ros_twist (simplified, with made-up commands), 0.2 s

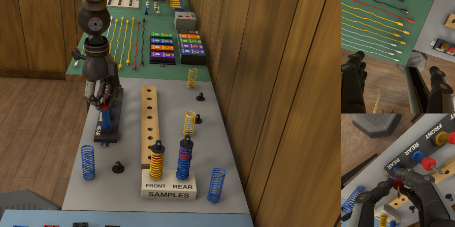R 393 -175 931, 6 0 -100, 74 67 5, 13, tips 0 -16 145, 23 3 144, 0 15 146, -23 8 147. L 445 276 1079, 0 0 -100, 0 -100 0, 126, tips 0 76 145, 23 -74 147, 0 -74 147, -23 -74 147. Base. Camera 312 -1001 1451, 27 79 -55, 96 -27 8

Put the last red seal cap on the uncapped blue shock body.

right_twist: {linear: {x: 0.010, y: 0.008, z: -0.001}, angular: {x: -0.01, y: 0.02, z: -1.59}}
right_gripper: {position: 0.000}
right_thumb: {thumb_x: 0.000, thumb_y: 0.000, thumb_z: 0.000}
right_index: {index_x: 0.000, index_y: 0.000, index_z: 0.000}
right_middle: {middle_x: 0.000, middle_y: 0.000, middle_z: 0.000}
right_ring: {ring_x: 0.000, ring_y: 0.000, ring_z: 0.000}
left_twist: {linear: {x: 0.000, y: 0.000, z: 0.000}, angular: {x: 0.00, y: 0.00, z: 0.00}}
left_gripper: {position: 0.126}
left_thumb: {thumb_x: 0.000, thumb_y: 0.000, thumb_z: 0.000}
left_index: {index_x: 0.000, index_y: 0.000, index_z: 0.000}
left_middle: {middle_x: 0.000, middle_y: 0.000, middle_z: 0.000}
left_ring: {ring_x: 0.000, ring_y: 0.000, ring_z: 0.000}
cmd_vel: {linear: {x: 0.000, y: 0.000}, angular: {z: 0.00}}
